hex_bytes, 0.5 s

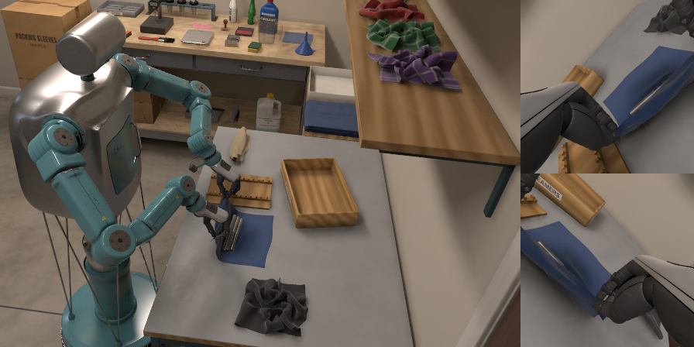R -76 1066 1098, 1 100 0, 100 -1 -6, 0, tips 16 38 123, 22 53 125, 4 53 124. L -49 1063 1300, 1 100 0, -98 1 19, 0, tips 13 -34 125, 17 -48 124, 4 -50 125. Base. Camera 1960, 4 59 80, 100 -6 0

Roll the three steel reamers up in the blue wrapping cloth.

7F28677A3800800800FFF8008008008008008008008008007FC7987A9800800800FFF800800800800800800800800800800800800
